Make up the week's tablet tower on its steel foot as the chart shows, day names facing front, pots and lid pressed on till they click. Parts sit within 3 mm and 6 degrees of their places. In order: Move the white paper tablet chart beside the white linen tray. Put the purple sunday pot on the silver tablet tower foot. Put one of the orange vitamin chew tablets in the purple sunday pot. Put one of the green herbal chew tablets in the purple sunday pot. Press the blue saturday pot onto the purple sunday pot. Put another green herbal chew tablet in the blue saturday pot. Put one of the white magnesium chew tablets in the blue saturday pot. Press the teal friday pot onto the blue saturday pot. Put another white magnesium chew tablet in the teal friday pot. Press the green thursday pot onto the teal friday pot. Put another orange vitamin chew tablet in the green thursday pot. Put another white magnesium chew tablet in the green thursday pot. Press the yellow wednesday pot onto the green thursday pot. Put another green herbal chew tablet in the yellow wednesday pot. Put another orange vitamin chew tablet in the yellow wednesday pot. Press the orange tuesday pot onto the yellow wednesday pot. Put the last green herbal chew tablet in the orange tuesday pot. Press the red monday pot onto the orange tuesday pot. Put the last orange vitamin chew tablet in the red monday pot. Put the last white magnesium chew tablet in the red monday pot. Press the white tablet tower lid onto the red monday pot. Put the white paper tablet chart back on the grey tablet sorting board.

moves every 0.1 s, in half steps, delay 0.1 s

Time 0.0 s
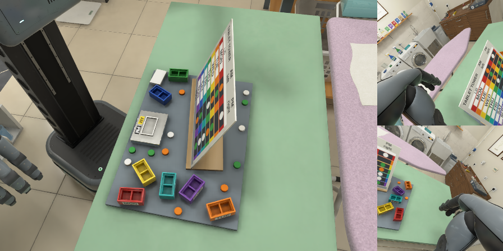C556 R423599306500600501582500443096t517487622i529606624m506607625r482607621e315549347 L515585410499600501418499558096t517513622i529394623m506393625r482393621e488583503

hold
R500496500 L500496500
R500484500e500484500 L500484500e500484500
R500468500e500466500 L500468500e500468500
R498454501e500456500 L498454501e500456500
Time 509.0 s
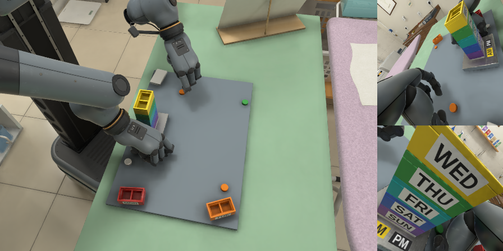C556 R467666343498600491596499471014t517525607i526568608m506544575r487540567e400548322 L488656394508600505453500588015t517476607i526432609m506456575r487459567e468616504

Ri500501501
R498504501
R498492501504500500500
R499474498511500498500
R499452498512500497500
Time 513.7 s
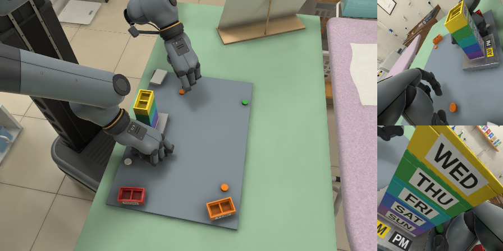C556 R467666342497600491596500471014t517525607i526568608m506544575r487540567e400548322 L488656395508600505453500588015t517476607i526432609m506456575r487459567e468616504

R497476499511500498500
R499450498512500497500
R499436498511500496500
R500446500
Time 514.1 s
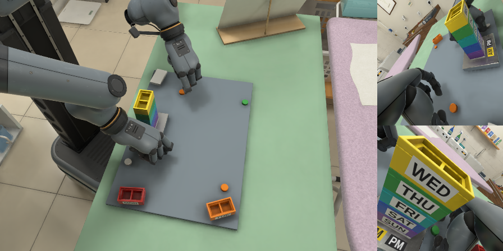C556 R467661343499600497596501471015t517524608i526569609m506544575r487540567e396543321 L489656394508600505453500588015t517476607i526432609m506456575r487459567e468616504

R500464500e477482497
R500482500e484496496
Re495500499
hold
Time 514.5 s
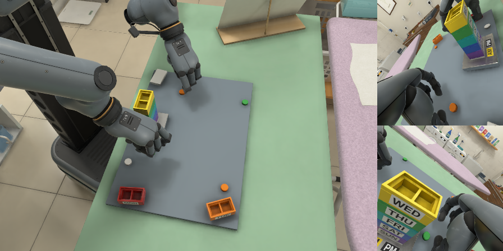C556 R467653343500600500596500471015t517524608i526569609m506544575r487540567e391539321 L488656394508600505453500588015t517476607i526432609m506456575r487459567e468616504

hold
R501516502497500502500
R501534502492500502500
R501550502490500503500
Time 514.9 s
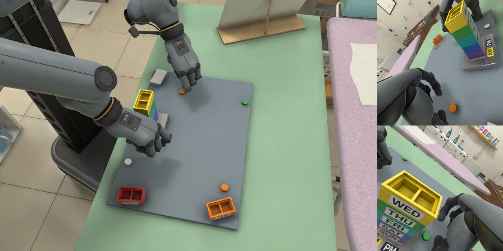C556 R467654343499600499596500471015t517524608i526569609m506544575r487540567e392539321 L488656394508600505453500588015t517476607i526432609m506456575r487459567e468616504

R501554502490500503500
R501544502492500502500
R500528500494500501500
R500518500
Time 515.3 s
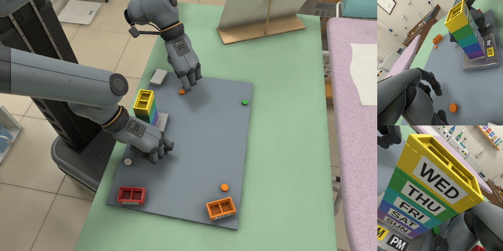C556 R467664343497600492596501471015t517524608i526569609m506544575r487540567e398547321 L489656394508600505453500588015t517476607i526432609m506456575r487459567e468616504

R498514501
hold
hold
R498508501
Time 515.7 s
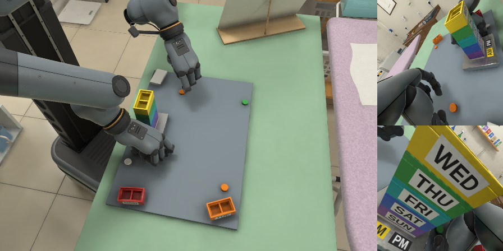C556 R467666343497600491596500471015t517525607i526568608m506544575r487540567e399549321 L488656394508600505453500588015t517476607i526432609m506456575r487459567e468616504

Ri500500501
R498506501
R497492499506500499500
R497476499512500497500
R499452498511500496500
R499438498510500497500
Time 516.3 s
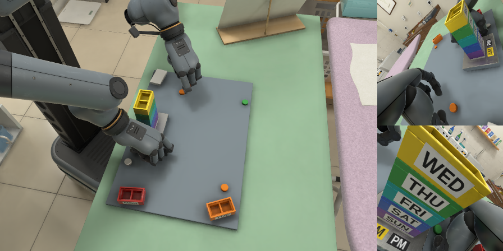C556 R467664343498600495596501471015t517524608i526568609m506544575r487540567e396547321 L489656394508600505453500588015t517476607i526432609m506456575r487459567e468616504

R500446500506500499500
R500462500
R500482500
hold
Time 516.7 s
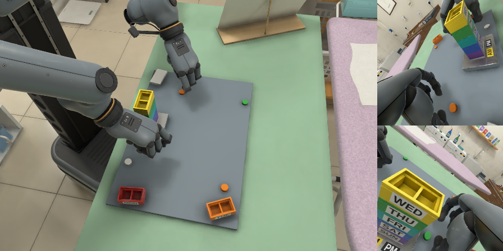C556 R467653343500600500596500471015t517524608i526568609m506544575r487540567e391539320 L488656394508600505453500588015t517476607i526432609m506456575r487459567e468616504

hold
R500500500
R500502500
R501516502496500500500
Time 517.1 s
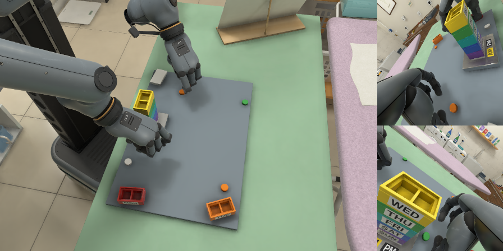C556 R467653342499600500596500471015t517524608i526568609m506544575r487540567e391539320 L488656394508600505453500588015t517476607i526432609m506456575r487459567e468616504

R501534502492500502500
R500548500490500503500
R501554502491500501500
R499544503494500501500e523532503
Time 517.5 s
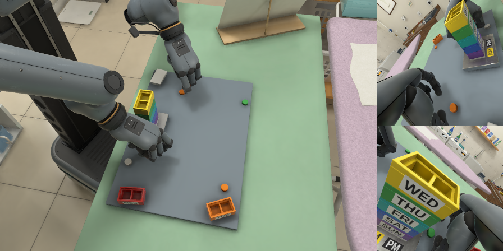C556 R467661342498600494596500471015t517524608i526568609m506544575r487540567e395544321 L488656394508600505453500588015t517476607i526432609m506456575r487459567e468616504

R498528501496500500500e519518505
R500518500496500500500e511512503
R501514502e508512502
R498510501
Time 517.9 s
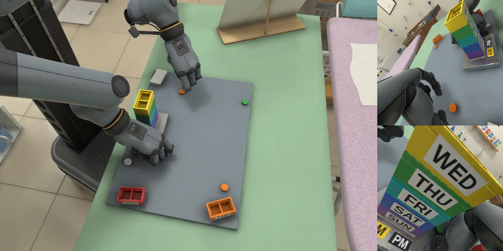C556 R467666343498600491596500471014t517524608i526567609m506544575r487540567e399549321 L488656394508600505453500588015t517476607i526432609m506456575r487459567e468616504

hold
hold
R497494499506500499500i500501501
R499476498511500498500
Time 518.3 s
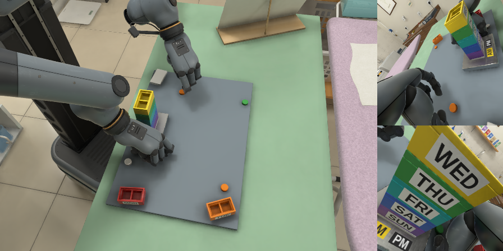C556 R467666343498600492596500471014t517525607i526567608m506544575r487540567e399549321 L488656394508600505453500588015t517476607i526432609m506456575r487459567e468616504

R501450497512500497500
R499436498512500497500
R498444501
R500462500
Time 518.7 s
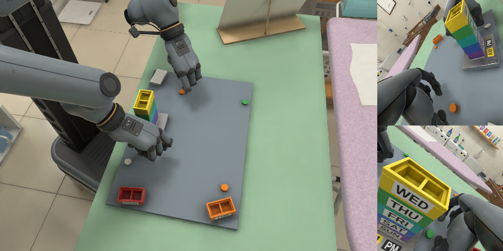C556 R467656342500600500596500471015t517524608i526568609m506544575r487540567e393542320 L488656394508600505453500588015t517476607i526432609m506456575r487459567e468616504

R500484500
R500496500
R500500500
hold
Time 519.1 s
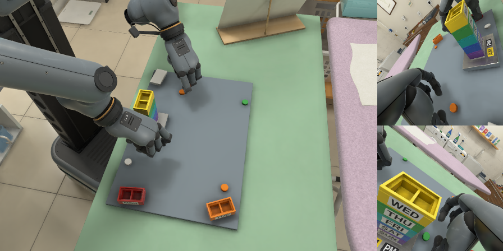C556 R467653342499600500596501471015t517524608i526568609m506544575r487540567e391538321 L489656394508600505453500588015t517476607i526432609m506456575r487459567e468616504

R500502500
R501516502496500500500
R501534502492500502500
R501548502490500503500
